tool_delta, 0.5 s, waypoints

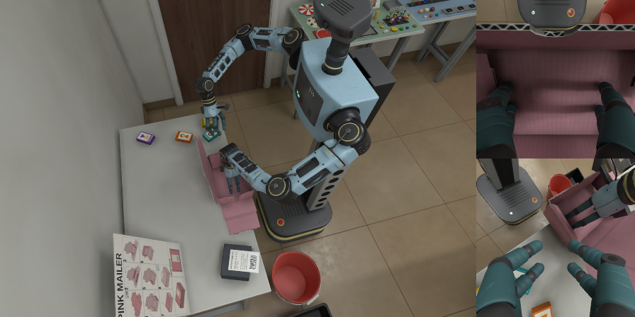R -105 1071 817, 23 86 -45, -34 -36 -87, 34, tips 18 -25 132, 19 25 131, -19 25 131, -19 -25 131. L -44 1201 632, 0 100 0, 26 0 -97, 112, tips 19 66 132, 19 -66 131, -19 -66 131, -19 67 131. Base. Camera 2016, -1 85 53, 100 1 0

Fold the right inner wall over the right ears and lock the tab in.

R513518528518487462500t500500500i500500500m500501500r500500500 L500500505500500500499t500500499i500499499m500501501r500498501 B500500500
